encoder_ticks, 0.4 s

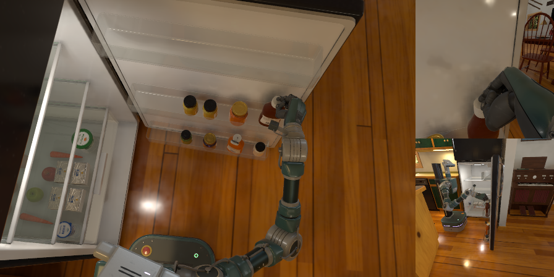R joints 32 45 0 97 -138 57 -131, 669 -363 751, 61 41 -68, 76 -55 35, 0, tips 21 44 80, 17 49 125, 6 43 74, -10 41 67, -22 38 60. Torso joints 345. Camera 169 -165 1827, 30 3 -95, 9 -100 0
2417,2564,2049,3148,476,2696,557,0,21,44,80,17,49,125,6,43,74,-10,41,67,-22,38,60,345

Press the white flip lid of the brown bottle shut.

2445,2570,2041,3147,481,2736,560,0,22,44,80,18,48,124,6,43,75,-10,40,67,-22,38,59,343
